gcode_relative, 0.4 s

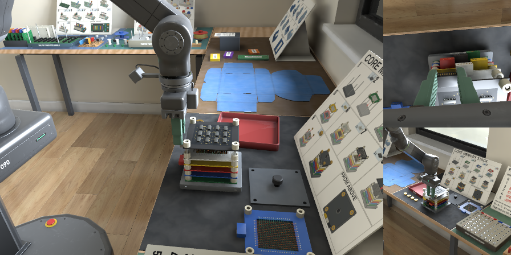R 582 53 870, -1 0 -100, -15 99 0, 27. Base. Camera 789 -516 1241, -26 83 -50, 96 27 -4

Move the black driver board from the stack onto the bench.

G91 G1 X-0.8 Y-0.2 Z21.7 A0.0 B0.0 C0.0 S0.0
